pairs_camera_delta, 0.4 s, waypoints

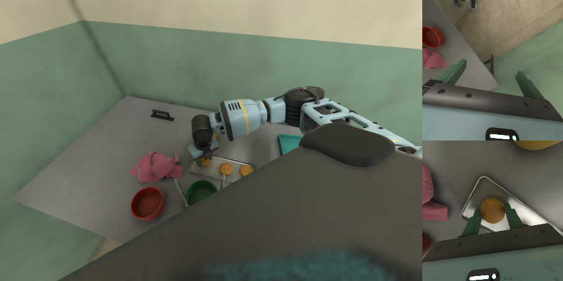R -31 90 632, 0 63 78, 85 -41 33, 50. L -504 191 141, 0 62 78, -88 38 -30, 110. Base. Head -29 52. Camera 573, 0 -62 -78

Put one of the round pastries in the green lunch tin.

R: position x=+0 y=-1 z=-3 grip=-4 | base forward=+0 left=+0 turn_left=+0.0
